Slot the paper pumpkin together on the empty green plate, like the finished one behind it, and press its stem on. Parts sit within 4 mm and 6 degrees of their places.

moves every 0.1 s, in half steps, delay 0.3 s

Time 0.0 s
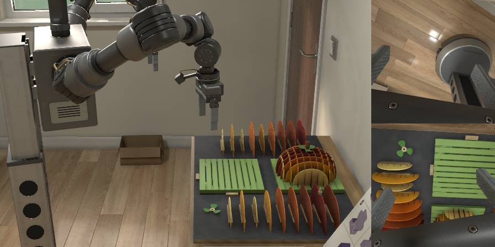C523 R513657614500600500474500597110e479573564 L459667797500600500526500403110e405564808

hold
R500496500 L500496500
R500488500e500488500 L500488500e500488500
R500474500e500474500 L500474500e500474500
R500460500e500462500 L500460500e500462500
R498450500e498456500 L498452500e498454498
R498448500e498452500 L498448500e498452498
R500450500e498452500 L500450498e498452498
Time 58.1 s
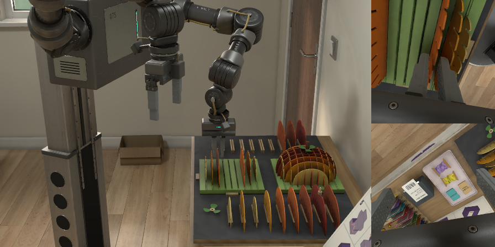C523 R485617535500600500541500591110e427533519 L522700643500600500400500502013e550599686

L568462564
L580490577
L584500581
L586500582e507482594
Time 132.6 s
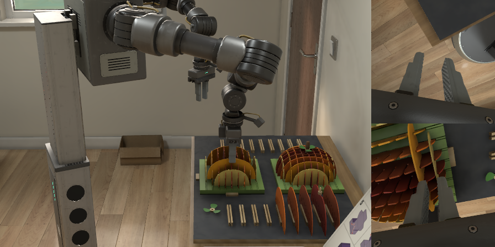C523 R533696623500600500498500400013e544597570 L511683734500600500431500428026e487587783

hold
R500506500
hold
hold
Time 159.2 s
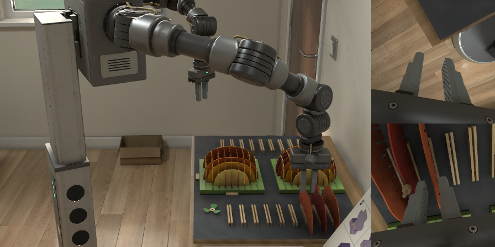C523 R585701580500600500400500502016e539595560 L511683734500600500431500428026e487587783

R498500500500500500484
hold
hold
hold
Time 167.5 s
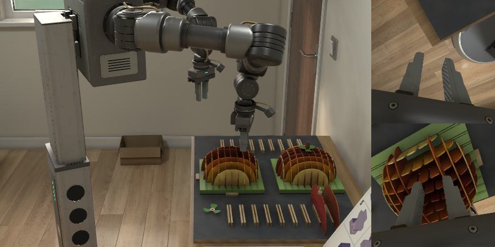C523 R545691634500600500472500404026e550589584 L511683734500600500431500428026e487587783

R562500442500540498500e486492465
R563500440500542500500
R564498442500540500500
R564500442500540500500
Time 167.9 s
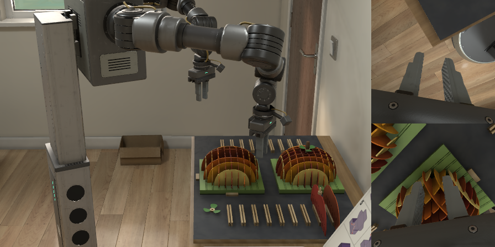C523 R558691622500600500446500416026e547588573 L511683734500600500431500428026e487587783

R564500442500540498500
R564500444500540498500
R564498444498542500500
R564498442498540500500
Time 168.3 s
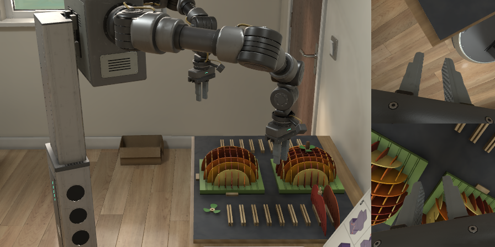C523 R571691610499600500424500435026e544588567 L511683734500600500431500428026e487587783

R564500442500540500500
R562500442500540498500
R564500442500540498500
R562500444500540498500
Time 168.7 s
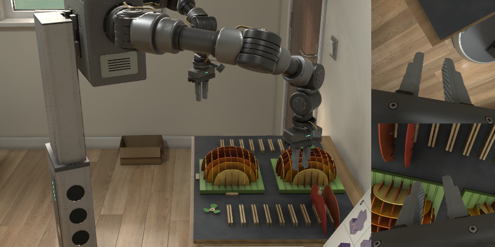C523 R584690598499600500409499459026e543589566 L511683734500600500431500428026e487587783

R562506444498540500500
R558514449498536500500
R540526467500524500500
R518534484500512498500
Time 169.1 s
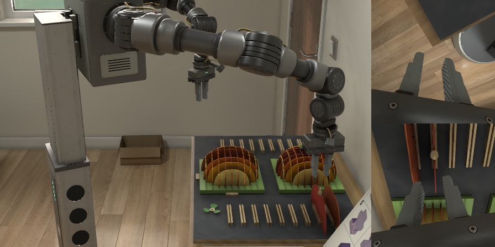C523 R597691586500600500401500487026e545591569 L511683734500600500431500428026e487587783

R503524494
hold
R500500500
hold
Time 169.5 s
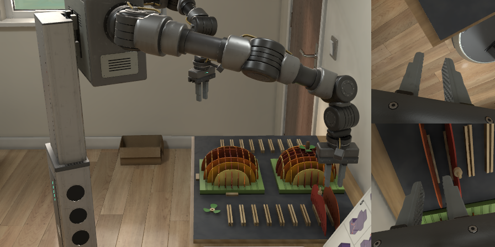C523 R604696580499600500400499502026e548598579 L511683734500600500431500428026e487587783

hold
hold
R502512500500500500490
R500524500
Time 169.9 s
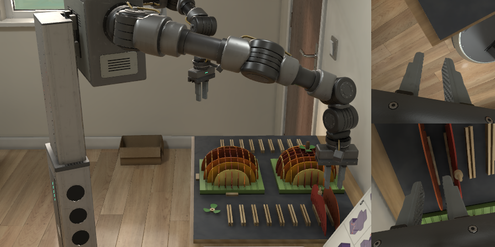C523 R604697580500600500400500502026e548599580 L511683734500600500431500428026e487587783

R500532500
R500530500
R502518500
hold
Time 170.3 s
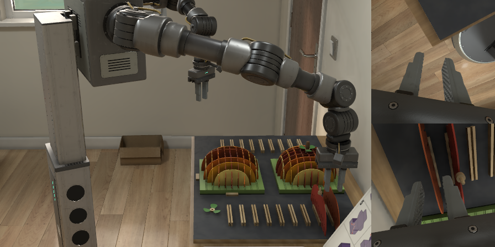C523 R604700580500600500400500502020e548601581 L511683734500600500431500428026e487587783

hold
R498500500500500500484
hold
hold
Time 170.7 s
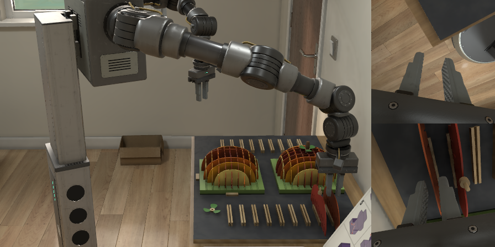C523 R604703580500600500400500502016e548605584 L511683734500600500431500428026e487587783

hold
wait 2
R500482500
R500462500
R498428502e499436460
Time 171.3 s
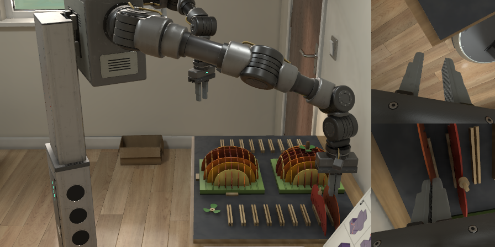C523 R604703580500600500400500502001e548605584 L511683734500600500431500428026e487587783

R493402505500496500500
R480388515500488500500
R465396526500480500500
R452420538500470500500
